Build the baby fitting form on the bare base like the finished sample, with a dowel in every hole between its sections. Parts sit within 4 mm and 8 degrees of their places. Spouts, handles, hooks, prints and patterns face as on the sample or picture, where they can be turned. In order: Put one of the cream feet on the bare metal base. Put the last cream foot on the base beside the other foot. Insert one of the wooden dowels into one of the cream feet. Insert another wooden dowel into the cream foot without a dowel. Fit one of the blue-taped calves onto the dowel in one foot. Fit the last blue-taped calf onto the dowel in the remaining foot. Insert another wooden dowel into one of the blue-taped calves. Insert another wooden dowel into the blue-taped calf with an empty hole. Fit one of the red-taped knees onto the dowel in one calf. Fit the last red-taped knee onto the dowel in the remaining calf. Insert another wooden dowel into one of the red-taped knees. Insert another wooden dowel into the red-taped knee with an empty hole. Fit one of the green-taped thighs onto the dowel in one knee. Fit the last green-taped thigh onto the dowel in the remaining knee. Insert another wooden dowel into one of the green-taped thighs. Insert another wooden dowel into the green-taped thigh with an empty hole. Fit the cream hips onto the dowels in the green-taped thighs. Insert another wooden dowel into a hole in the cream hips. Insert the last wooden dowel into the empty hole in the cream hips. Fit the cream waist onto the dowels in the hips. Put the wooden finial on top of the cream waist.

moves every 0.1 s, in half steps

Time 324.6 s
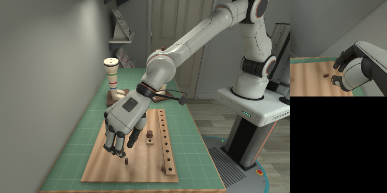C530 R483598345486599506433495426021t522545676i533588678m509588678r486557594l470555584e594493415

R502496502489500491500
R502500504491498491500
R500500504491498491500
R500500502493500493500
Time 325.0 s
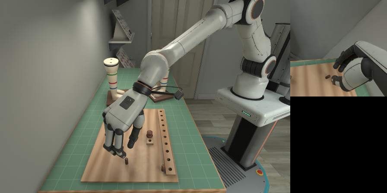C530 R483598344492600499433493426021t522545676i533588678m509588678r486557594l470555584e592495416

R502500502495500493500
R502500504494500495500
R500500504496500498500
R502500502498500498500
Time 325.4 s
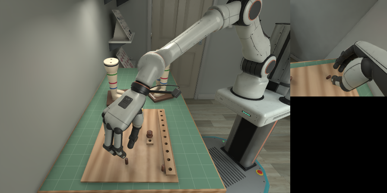C530 R483598344495600496433493426021t522545676i533588678m509588678r486557594l470555584e591495417

R502500502498500498500
hold
R502498502
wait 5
R502498500
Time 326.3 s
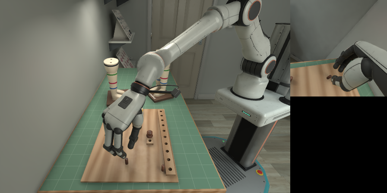C530 R483599344496600495433493426021t522545676i533588678m509588678r486557594l470555584e590496417

hold
hold
hold
R502508502t500499500
R500522502t500503499i500498499m500498499r500501499l500500499
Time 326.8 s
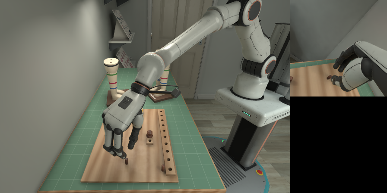C530 R483599344496600495433493426022t522545676i533588678m509588678r486557594l470555584e590496417

R500540502t500501500i500498500m500498500r499500500l500500501
R500548502i500499500m500499500l501500500
R502544502t500504500i500498500m500499500r500500497l501501498
R502530502t500500501i500499500r500500501l501500500
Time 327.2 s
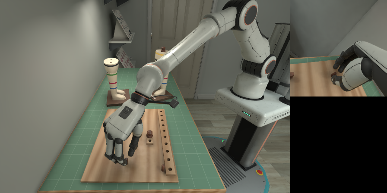C530 R483609344496600495433494426018t522547676i533586678m509586678r486557593l470555584e587500415

R502514502t500501500r500500501
Rt499499500i500501500l500500502
hold
Rm500501500
Rt500502500i500498500m500498500
Rt500504500i500496500m500496500
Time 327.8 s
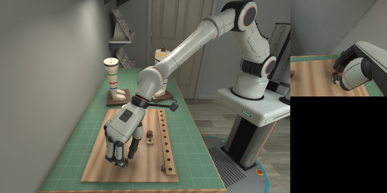C530 R483611344496600495433493426017t521548676i533586678m509586677r486557594l470556585e587500415

R502496502500498500500
Rt500503500i500496500m500496500
R502498502500500500500t500503500i500496500m500496500
Rt500503500i500496500m500496500
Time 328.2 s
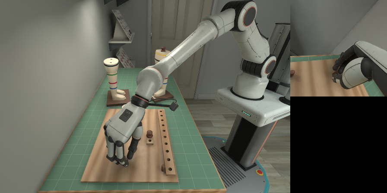C530 R483611344496600495434493426007t521552676i534581678m509580678r486557594l470556585e587500415

Rt500503500i500495500m500496500
Rt500503500i500495500m500496500
Rt500499500i500499500m500496500
Rt500503499i499499499m500500499r500500499l501500499
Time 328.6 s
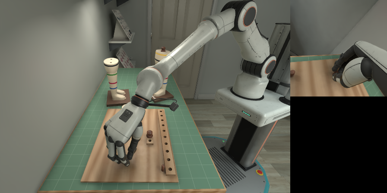C530 R483611344496600495433493426002t521553677i534577678m509576678r486557594l470556585e587500415

Rt501507498i499498499m500499499r500501496l501500497
Rt501509498i499497499m500499499r500500496l501500496
R500494502t501506498i500497499r500500496l501501496
R500480502i499495499m500497499r500500496l501501496
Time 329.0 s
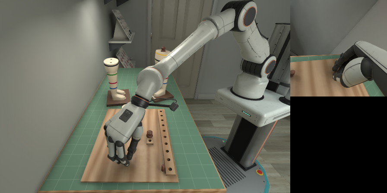C530 R483611344496600495433494426000t522556676i534578678m509577678r486557590l470556581e587500415

R499462506t500505498r500500496
R498438522500502500500t500506499r500501496l500501497
R492424539i499496498r500501496l500501497
R485418559500504500500t501508498m500497498r500501496l500501497
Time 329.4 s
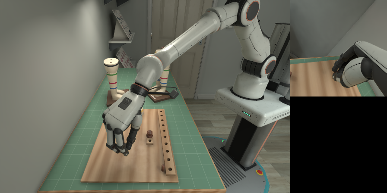C530 R482599348495600495433493426000t521555676i534576678m509576678r486558585l470557577e590495419

R481420577500508500500i499496498r500501496l500501497
R480428585500512498500t501509497i499495498m500496498l500501497
R478430588500516498500r499501497
R478438590500520498500r499502498l500501498
